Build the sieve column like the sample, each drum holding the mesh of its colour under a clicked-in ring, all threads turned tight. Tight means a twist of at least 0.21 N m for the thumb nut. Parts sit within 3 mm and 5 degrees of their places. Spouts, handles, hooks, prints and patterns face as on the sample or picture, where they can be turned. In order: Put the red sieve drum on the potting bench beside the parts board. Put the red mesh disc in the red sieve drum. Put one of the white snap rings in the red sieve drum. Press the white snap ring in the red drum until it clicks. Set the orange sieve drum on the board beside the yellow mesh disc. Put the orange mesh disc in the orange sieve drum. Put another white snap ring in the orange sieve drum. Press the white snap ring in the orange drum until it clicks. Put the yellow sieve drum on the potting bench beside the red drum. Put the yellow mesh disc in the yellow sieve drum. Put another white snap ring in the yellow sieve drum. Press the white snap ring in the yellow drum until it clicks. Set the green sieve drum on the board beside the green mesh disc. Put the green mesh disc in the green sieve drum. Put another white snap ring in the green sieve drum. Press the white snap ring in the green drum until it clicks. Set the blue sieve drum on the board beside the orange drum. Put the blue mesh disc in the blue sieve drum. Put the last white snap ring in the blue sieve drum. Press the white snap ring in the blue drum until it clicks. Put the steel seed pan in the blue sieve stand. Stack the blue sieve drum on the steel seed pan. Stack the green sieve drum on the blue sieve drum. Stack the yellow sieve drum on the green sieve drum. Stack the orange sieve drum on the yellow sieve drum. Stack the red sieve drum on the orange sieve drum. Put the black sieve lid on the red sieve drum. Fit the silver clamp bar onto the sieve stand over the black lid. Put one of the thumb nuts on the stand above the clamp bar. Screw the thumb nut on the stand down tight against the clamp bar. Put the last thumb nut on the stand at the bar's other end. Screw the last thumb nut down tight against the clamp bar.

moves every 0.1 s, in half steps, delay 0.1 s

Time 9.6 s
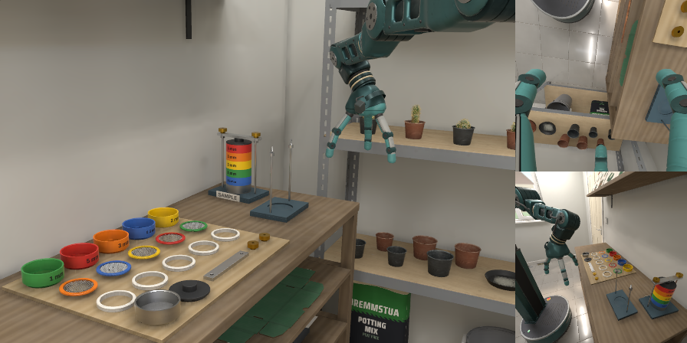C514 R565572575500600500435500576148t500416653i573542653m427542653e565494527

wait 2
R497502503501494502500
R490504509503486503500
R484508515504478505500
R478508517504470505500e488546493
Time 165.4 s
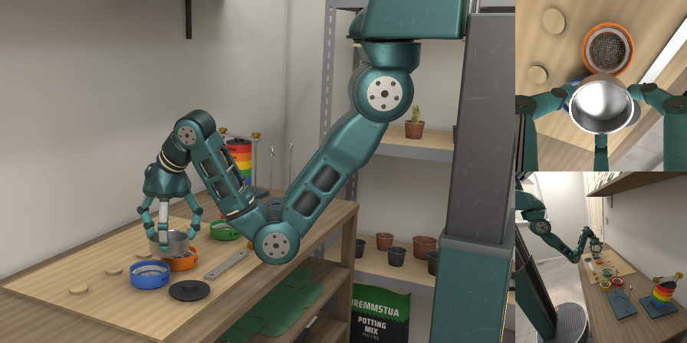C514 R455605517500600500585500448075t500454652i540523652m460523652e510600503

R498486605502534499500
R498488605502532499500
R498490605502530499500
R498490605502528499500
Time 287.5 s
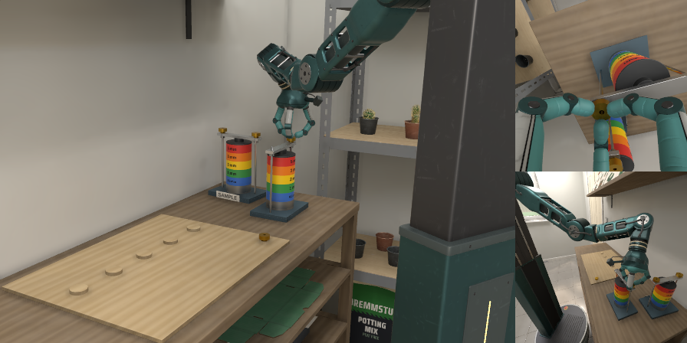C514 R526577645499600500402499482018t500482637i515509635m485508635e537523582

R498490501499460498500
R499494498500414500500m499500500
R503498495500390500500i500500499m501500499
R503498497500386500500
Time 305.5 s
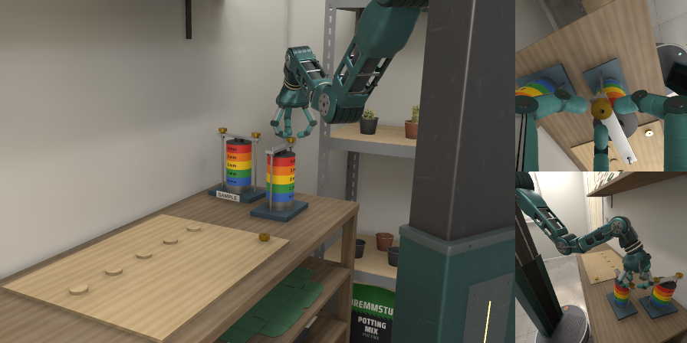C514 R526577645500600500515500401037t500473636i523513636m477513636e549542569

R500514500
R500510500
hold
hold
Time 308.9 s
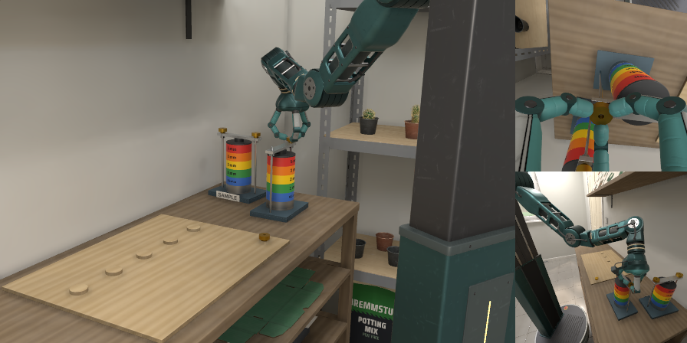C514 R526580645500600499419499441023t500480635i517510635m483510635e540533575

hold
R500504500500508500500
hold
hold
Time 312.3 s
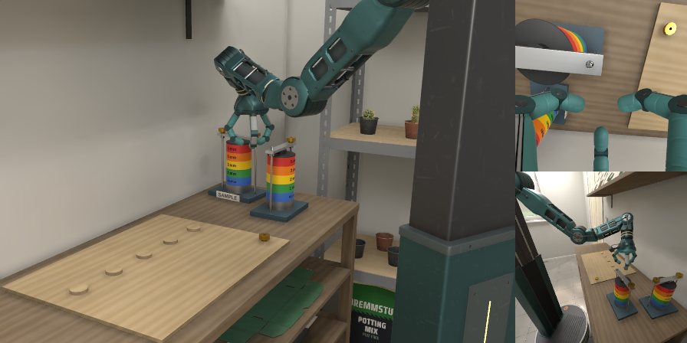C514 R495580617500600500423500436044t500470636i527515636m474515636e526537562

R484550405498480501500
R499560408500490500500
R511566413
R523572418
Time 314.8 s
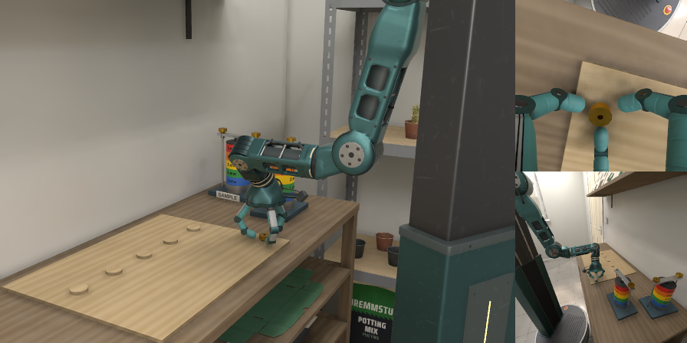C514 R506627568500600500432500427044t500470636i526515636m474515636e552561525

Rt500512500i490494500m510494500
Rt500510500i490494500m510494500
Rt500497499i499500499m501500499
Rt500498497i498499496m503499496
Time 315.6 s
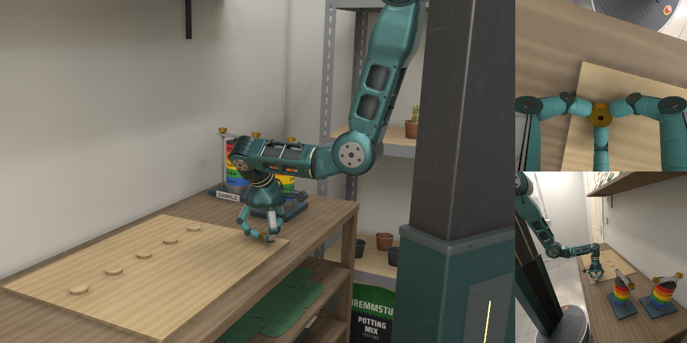C514 R506627568500600500432500427024t500479635i517510634m483510635e552561525

R501456510500492500500
R500444521500480500500t500502499m504498498
R502446529500468500500
R503452530500464500500m505497497
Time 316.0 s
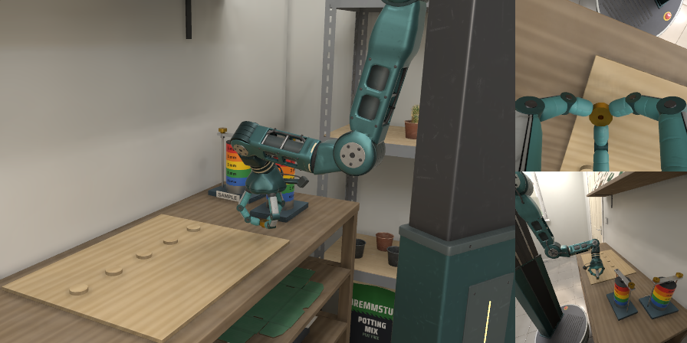C514 R506618571500600500439500421024t500480636i517510636m483510636e553561525

R504460528500462500500t500503498i495497497m506497496
R502464527500462500500i494497497m506496496
R501466525500462500500
R501466523500462500500
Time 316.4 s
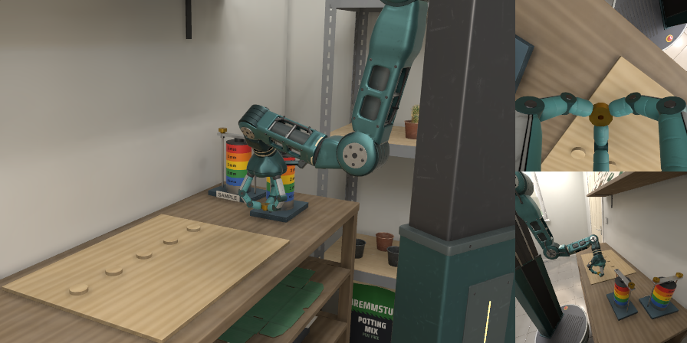C514 R507609577500600499463499407023t500480636i517510635m483510635e555561525

R501466523500460500500
R501468525500460500500
R501466525501462502500
R503466524501462502500
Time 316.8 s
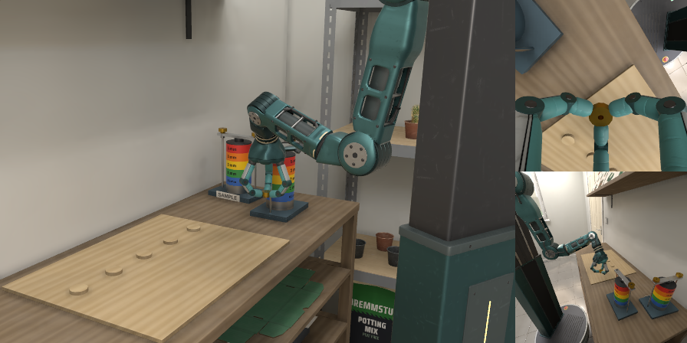C514 R507602582500600499491499400023t500480636i517510635m483510635e556561526

R502464527502462499500
R502462529502462499500
R502456533500464500500
R504450541498468501500
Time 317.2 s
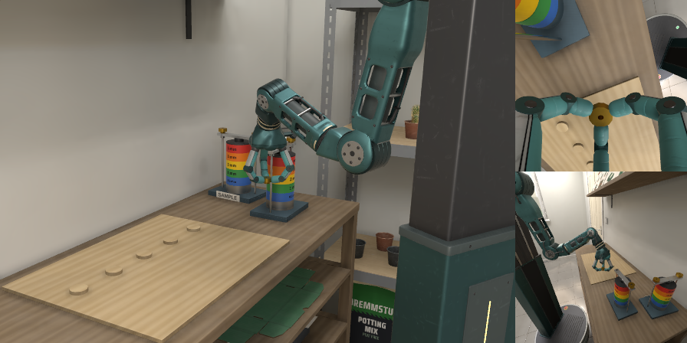C514 R507594588500600500519500402023t500480636i517510635m483510635e556561528

R504440553500476500500
R504432570500488500500t500502499i497498498m504498498
R505432580
R505438584
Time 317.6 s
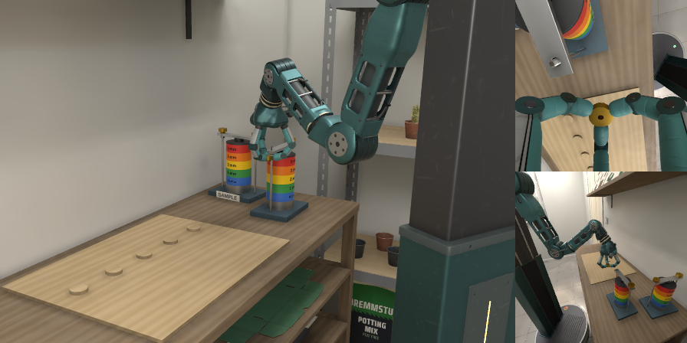C514 R508581600500600500532500405023t500480636i517510636m483510636e551558538

R505454572i496498498
R504468555
R504482532
hold
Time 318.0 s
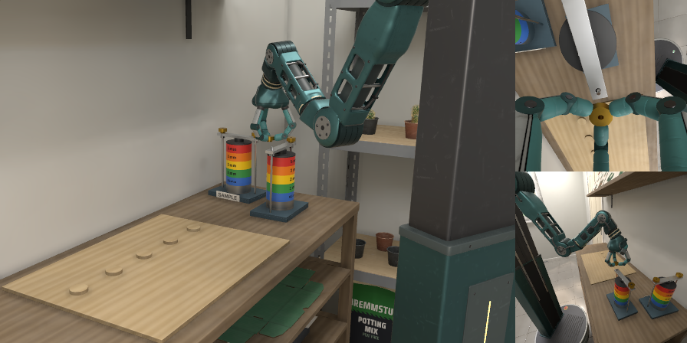C514 R509573614500600499532499405023t500480636i517510636m483510636e545552551

R498498501
hold
R500500500
R503504503
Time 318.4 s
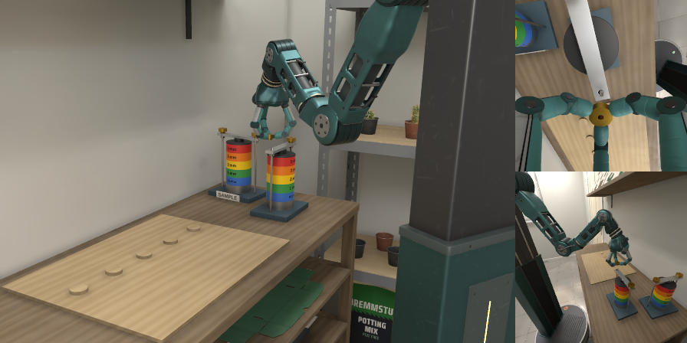C514 R509572615500600499532500405023t500480636i517510636m483510636e545551553

R506512506
R508520506
R507522504
R505518503
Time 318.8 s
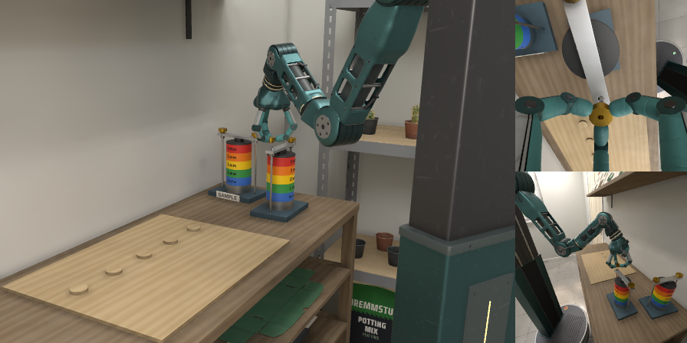C514 R510575616500600499532499405023t500480636i517510636m483510636e546552552

R503514503
R501514502
R500514500
R499510498
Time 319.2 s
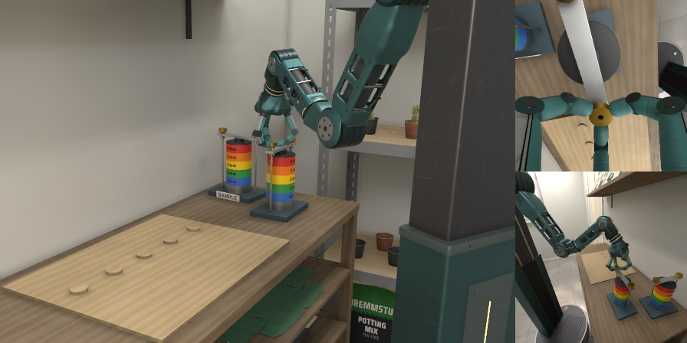C514 R511579616500600499532500405023t500480636i517510636m483510636e547553551

hold
hold
R500502500500516500500t500503499i495497497m505498498
R498502501500532500500t500504498i494497496m506497497
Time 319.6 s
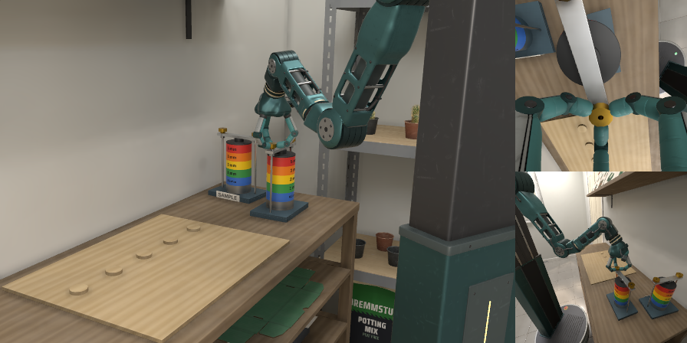C514 R511579616500600500531500405023t500480635i517510635m483510636e547553551

R498502499500538500500m506497497
R498502499500540500500t500503498m506497497
R498502501500540500500i494497497m506498497
R498500501500540500500
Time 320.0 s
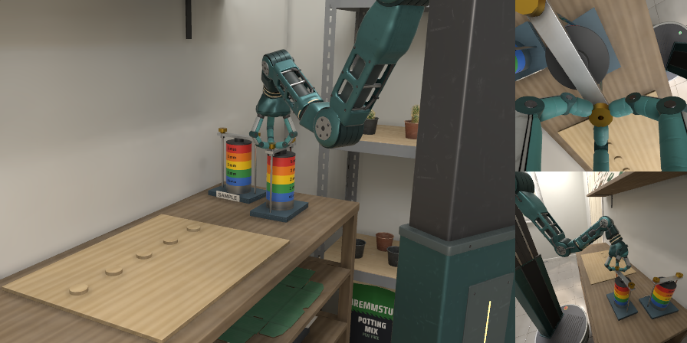C514 R511579616499600500504500400023t500480635i517510635m483510636e545552551

R498500501499540498500
R498502501499540498500
R498502501500540500500t500503499i495497497m505498497
R498500501500540500500i494497497m506498497
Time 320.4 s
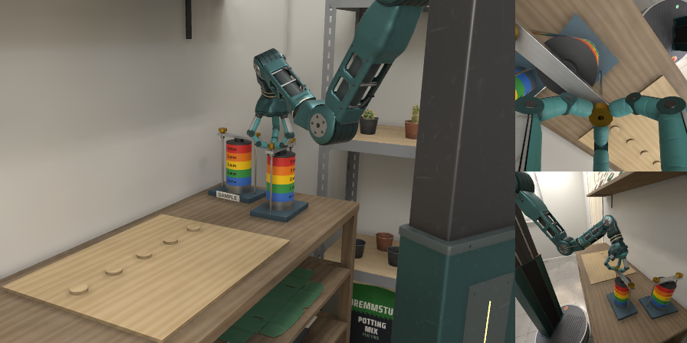C514 R511579616500600500476500403023t500480635i517510635m483510635e542551552

R498500501500540500500i494497497m506498497
R498502501500540500500i494497497m506498497
R498502501500540500500i494497497m506498497
R499500502499540498500
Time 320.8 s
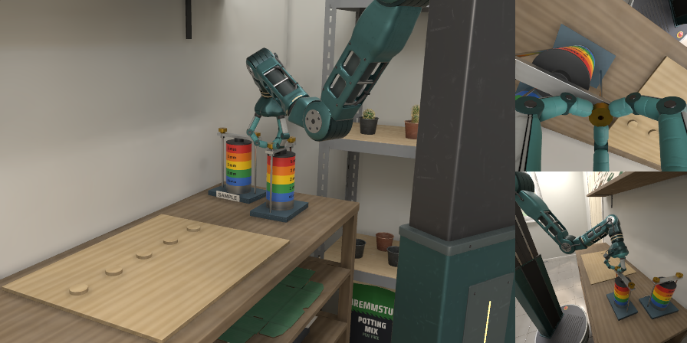C514 R511579616499600500449500414023t500480635i517510635m483510635e540549554

R499502502499540498500
R497502503500536500500
R498500501500522500500
hold
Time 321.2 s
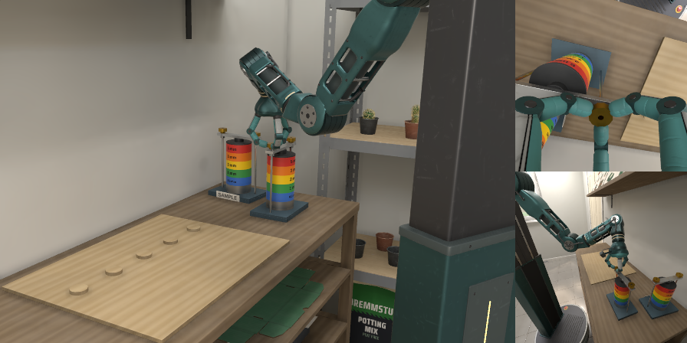C514 R511579616500600500428500431023t500480635i517510635m483510635e537546556

R499502502
Rt500502499i496498498m503499498
Ri497498498
Rt500501500i499499500m501500500
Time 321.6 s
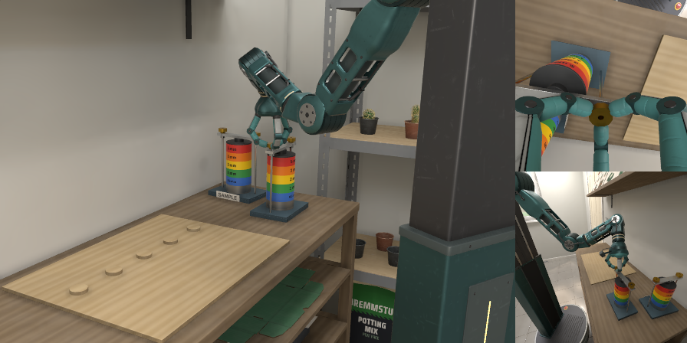C514 R511579616500600500427500432023t500480635i517510635m483510636e536546557

Rt500499500i501500500m500500501
Rm499501500
R498502501t500498500i501501500m498501500
Rt500497500i502501500
Rt500495500i504502500m496503500
Ri504503500
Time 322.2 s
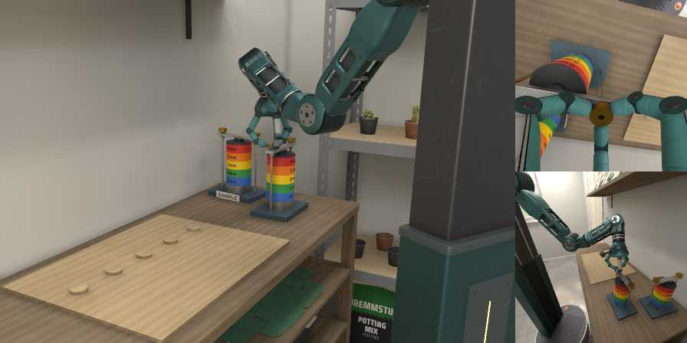C514 R511579617500600500427500432028t500478636i519511636m481511636e536546557

Rm496502500
Rt500499501
R500498500
R500490500
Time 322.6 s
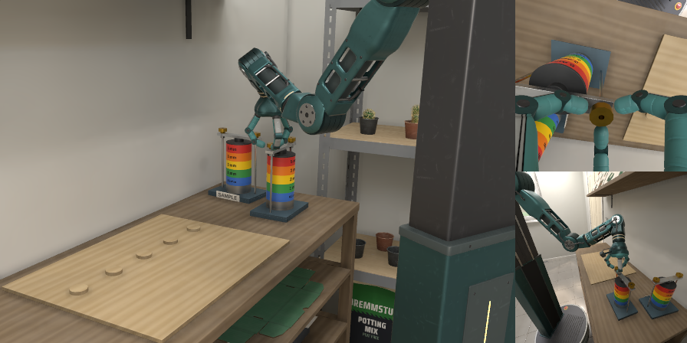C514 R511580617500600500427500432037t500473636i523513636m477513636e536546557

R500480500
R502478499i500500501
R502482499500494500500
R502490499500458500500
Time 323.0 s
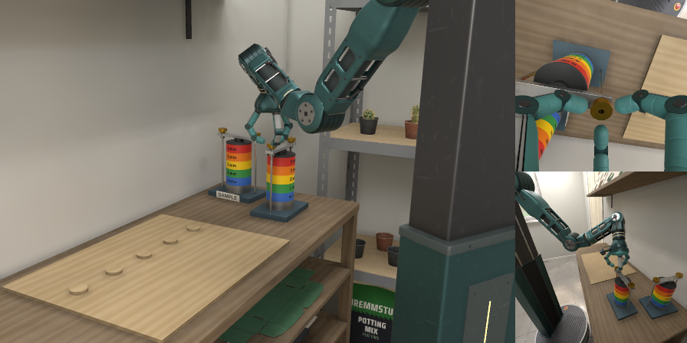C514 R511576617500600500427500432037t500473637i523514636m477513636e536545557

R502498499498418501500
R502500499500398500500
R502500501500394500500
R502500499500394500500
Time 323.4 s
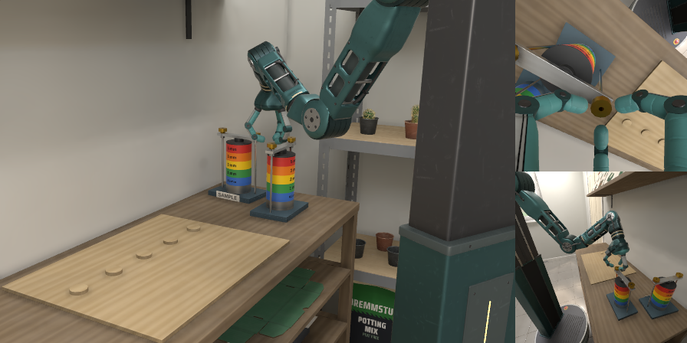C514 R511575616500600499467499406037t500473637i524514637m477513636e540549554

R502500501501402502500
R501500502502436501500
hold
hold
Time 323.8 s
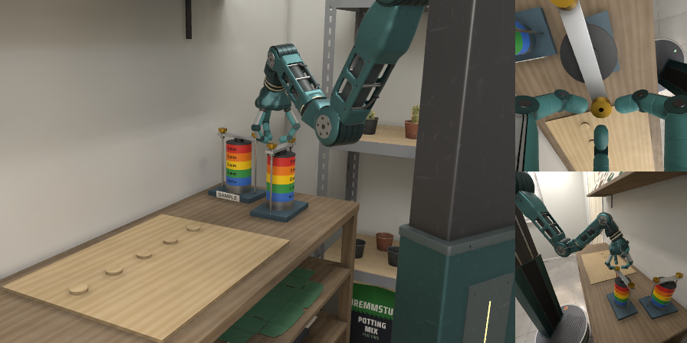C514 R511575617500600500531500405037t500473637i523514637m477513636e546552552

hold
Rt500505500i495497500m504498501
hold
Rm504498500
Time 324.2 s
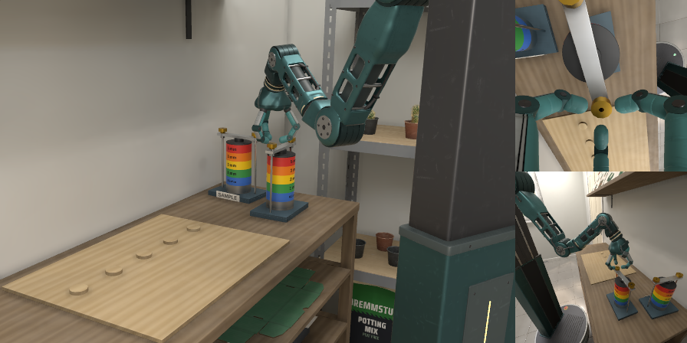C514 R511575617500600500533500405036t500474637i523513637m477513636e546552552

Rt500503500i495497500m505497500
Rt500503500
Rt500503500
Rt500501499i496498498m504498498
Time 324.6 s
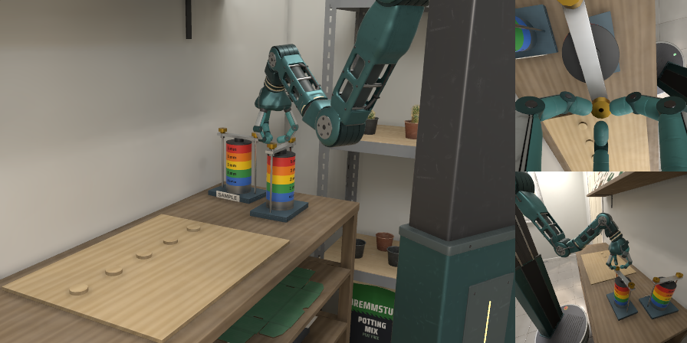C514 R511575617500600500532500405024t500479637i517510637m483510637e546552552

Rt500508494i488493491m512493491
R500504500t500501499i497498498m503498498
R500514500t500500502i503502502m498501502
R500516500498522501500
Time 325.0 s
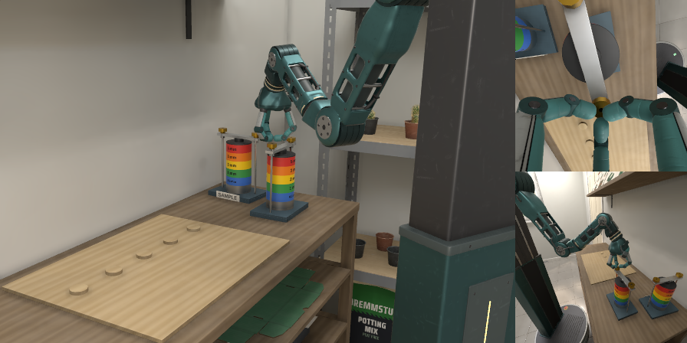C514 R511575617500600500532500405007t500485633i509505632m491505632e546552552

R500510500498564501500t500499502
R499508498498594499500m497502502
R499508498499606498500t500498502i503502502m497502502
R499508498499608498500i503502502m496502502
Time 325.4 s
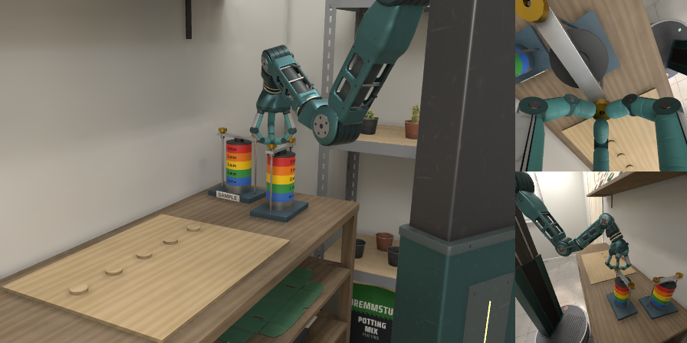C514 R511577617499600500495500400015t500483635i514508635m487508635e543551552

R500508500499608498500m497502502
R500502500499586498500t500497503i503502503
R500494500499544498500m497502503
R500490500499490498500
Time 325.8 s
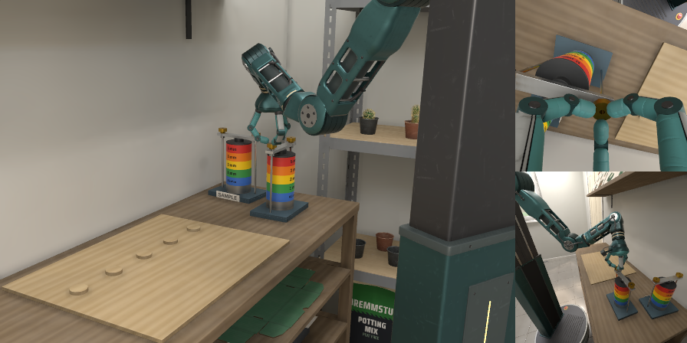C514 R511577617500600500431500428018t500483636i515509636m485509636e536546557

R499492498498438501500m501500500
R501496498498406501500t500501499i499499499
R504498499500396500500
R502500499502394501500
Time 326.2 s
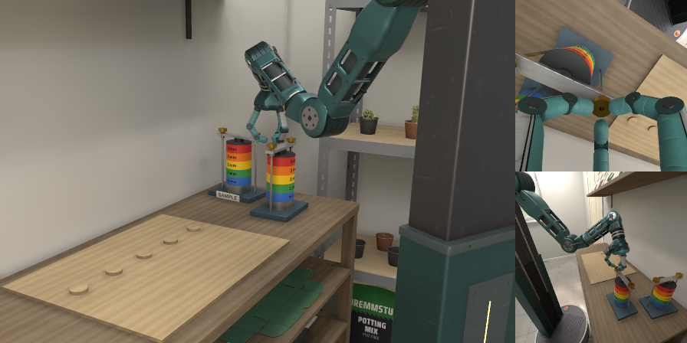C514 R511575617500600499458499409022t500481638i517510638m483510638e539548555

R500502500501394502500t500501499
R501506502500418500500
R501514502500458500500
R500516500500510500500
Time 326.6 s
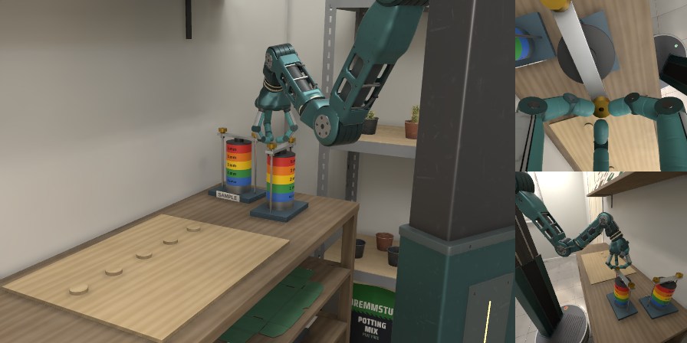C514 R511575617500600500527500404020t500482637i516509637m484509637e546552552

R499510498500564500500
R499510498500596500500
R500508500500608500500
R500508500498610499500
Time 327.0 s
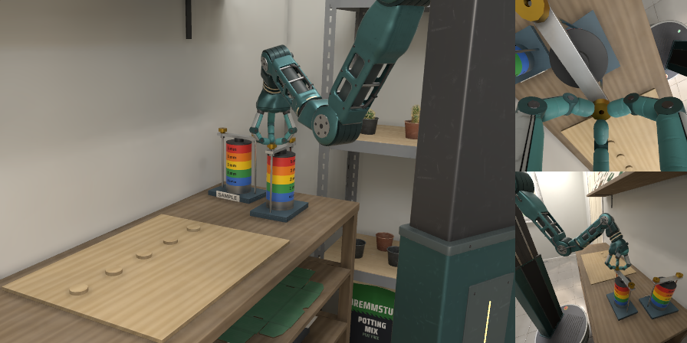C514 R511577617500600500496500400019t500482637i515509636m485509636e543551552

R498508501499610498500
R498502501499586498500
R498494501499546498500
R498490501499492498500
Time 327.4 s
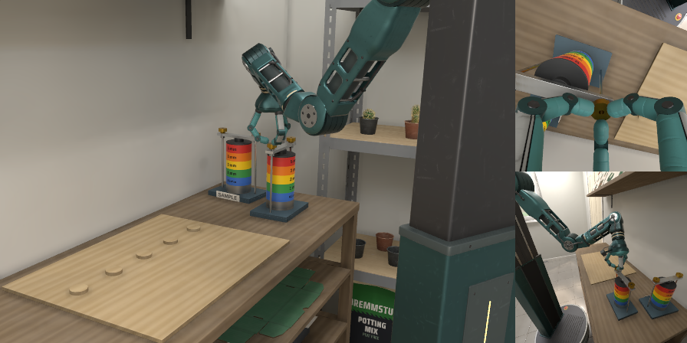C514 R511577616499600500431499427019t500481637i515509636m485509636e537546557

R500492500500440500500
R501496498500406500500
R504498499502396499500
R502498499502394501500
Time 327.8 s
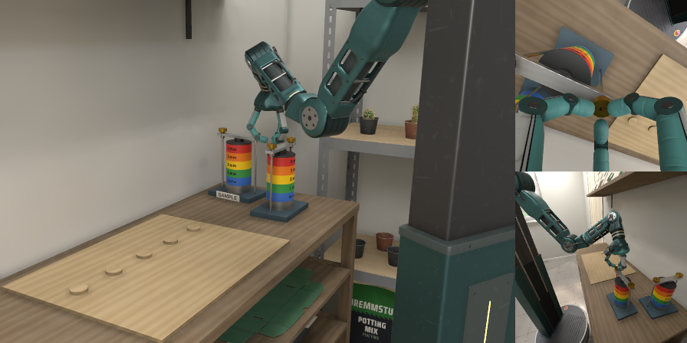C514 R511575617500600499458499409019t500482636i516509637m484509637e539548555

R502500501501394502500
R501506502500418500500
R501514502500458500500
R499516498500510500500
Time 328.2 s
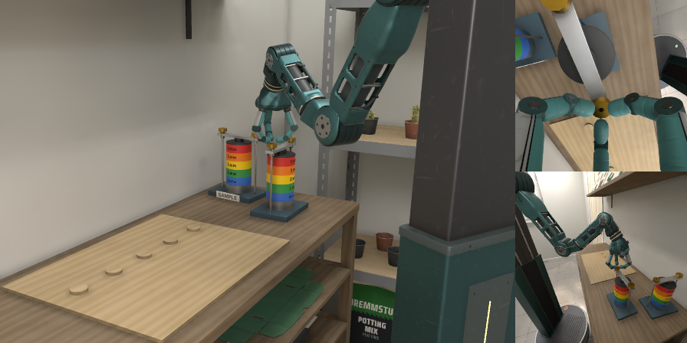C514 R511575617500600500527500404019t500482636i516509637m484509637e546552552

R499510498500562500500
R499510498498596501500
R500508500498608501500
R500508500499610498500
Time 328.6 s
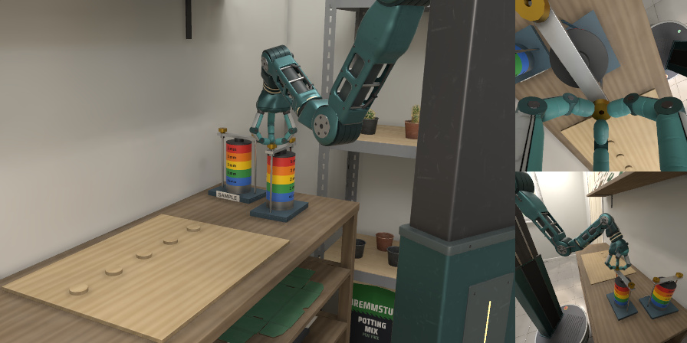C514 R511577617499600500496500400019t500482637i515509636m485509636e544551552

R498508501499610498500
R498502501499588498500
R498494501499546498500
R498490501499492498500i501501502
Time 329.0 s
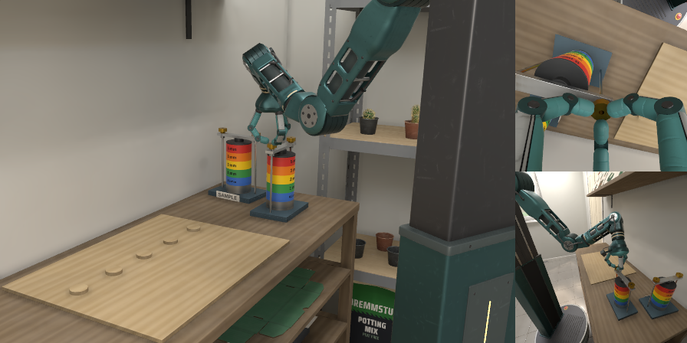C514 R511577616499600500431499427019t500482637i515509636m485509636e537546557

R500492500499440498500
R501496498502406499500i500500499
R503498497502396501500i500500499
R502498499501394502500
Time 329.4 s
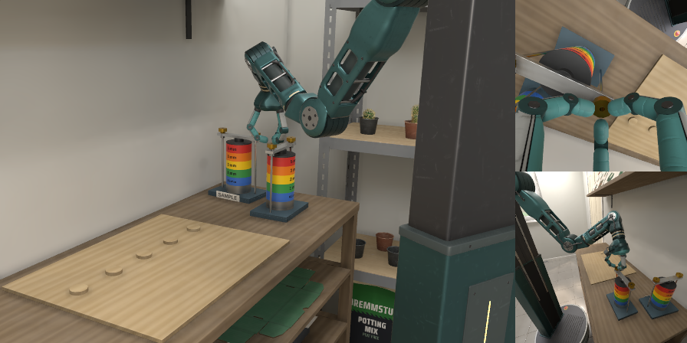C514 R511576617500600499458499409020t500482636i516509637m484509637e539548555

R501500502500394500500
R501500504500418500500
R501500502500458500500
hold
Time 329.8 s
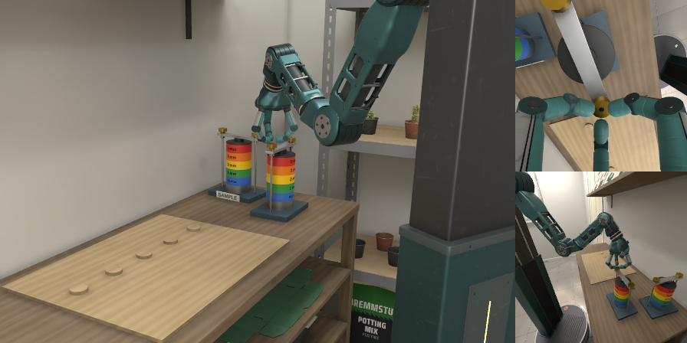C514 R511575617500600500527500404019t500482636i516509636m484509637e546552552

hold
hold
hold
R500510500
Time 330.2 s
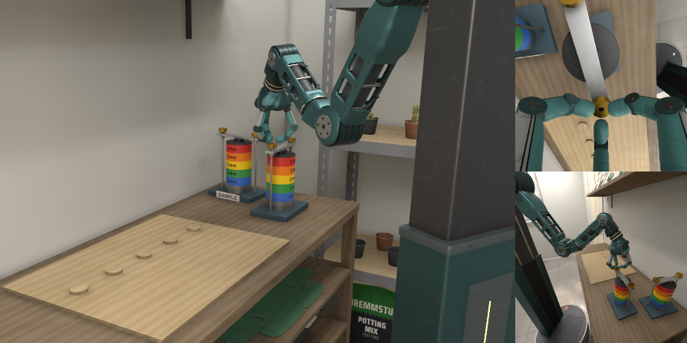C514 R511575617500600500532499405019t500482636i516509636m484509637e546552552

R500518500500506500500
R499516498500542500500
R501510498500582500500
R499508498500602500500i500500501
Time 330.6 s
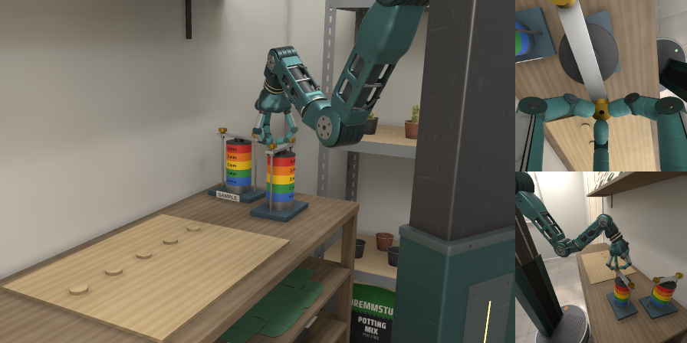C514 R511577617500600500521500402019t500483636i515509636m485509636e546552552

R500508500499606498500t500499501
R500508500498608499500
R500506500499602498500t500499502i500500502
R500498500499566498500
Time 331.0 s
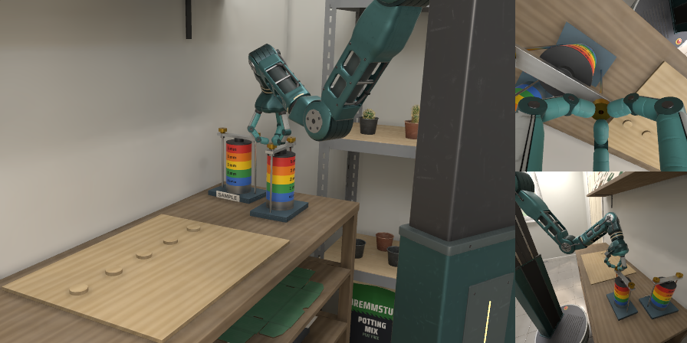C514 R511577616499600500450500413018t500483635i515509636m485509636e539548555

R500492500499520498500
R501492502500464500500
R500494500500420500500
R501498498500398500500t500500499i500500499
